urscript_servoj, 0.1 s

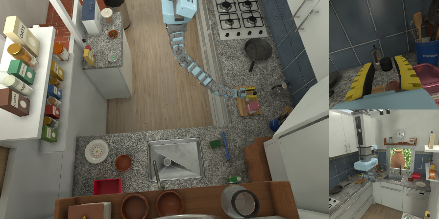R joints -7 13 -20 8 67 -16 77, 543 654 186, 5 100 0, 100 -5 0, 53. Torso joints 405. Base. Camera 1234 -140 1806, -35 0 -94, 7 100 -2
servoj([-0.1160, 0.2186, -0.3577, 0.1452, 1.1755, -0.2775, 1.3402])
rq_move(108)
set_torso([0.405])
set_base([0.000, 0.000, 0.0000])

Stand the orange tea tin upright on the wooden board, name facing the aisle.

servoj([-0.1101, 0.2136, -0.3602, 0.1504, 1.1549, -0.2810, 1.3531])
rq_move(110)
set_base([0.000, 0.000, 0.0003])
